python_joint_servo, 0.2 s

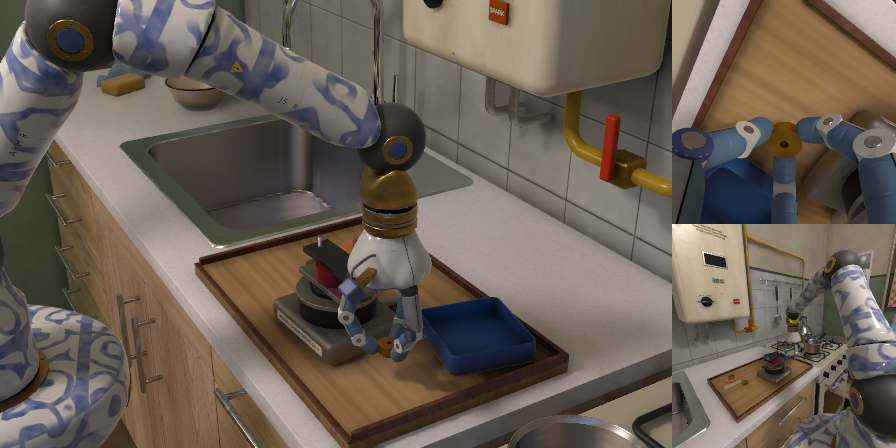R joints 30 31 23 93 -14 58 -112, 536 -111 75, 0 0 -100, -33 94 0, 20, tips 0 -18 146, 16 10 145, -16 10 147. Torso joints 543. Base. Camera 308 -961 660, 17 88 -44, 98 -20 -2
arm.servo_j([0.524, 0.539, 0.406, 1.630, -0.244, 1.020, -1.950])
arm.gripper.move(0.020)
arm.move_thumb(0.000, -0.018, 0.146)
arm.move_index(0.016, 0.010, 0.145)
arm.move_middle(-0.016, 0.010, 0.147)
torso.move(0.543)
base.move(0.000, 0.000, 0.000)

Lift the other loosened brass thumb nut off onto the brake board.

arm.servo_j([0.481, 0.572, 0.341, 1.662, -0.236, 0.942, -1.737])
arm.gripper.move(0.005)
arm.move_thumb(0.000, -0.007, 0.141)
arm.move_index(0.000, 0.001, 0.137)
arm.move_middle(0.001, 0.001, 0.138)
